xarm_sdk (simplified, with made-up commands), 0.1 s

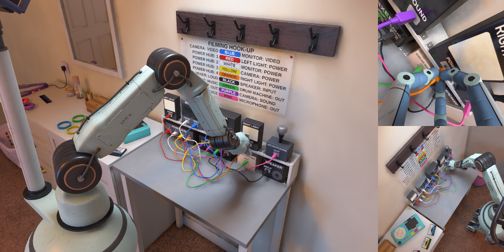R 641 -180 148, 81 5 -59, 32 -87 37, 7, tips 0 -13 146, 6 3 144, -13 6 146. Base. Camera -289 -666 863, 65 56 -51, 64 -77 -4
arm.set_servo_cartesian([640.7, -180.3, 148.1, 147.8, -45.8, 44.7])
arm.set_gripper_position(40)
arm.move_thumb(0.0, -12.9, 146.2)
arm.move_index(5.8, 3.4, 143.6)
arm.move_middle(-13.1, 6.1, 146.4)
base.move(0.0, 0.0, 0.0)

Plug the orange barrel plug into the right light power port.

arm.set_servo_cartesian([644.9, -180.2, 148.6, 147.7, -45.9, 44.8])
arm.set_gripper_position(0)
arm.move_thumb(0.0, -6.4, 142.7)
arm.move_index(2.7, 1.8, 142.1)
arm.move_middle(-5.1, 0.1, 141.9)
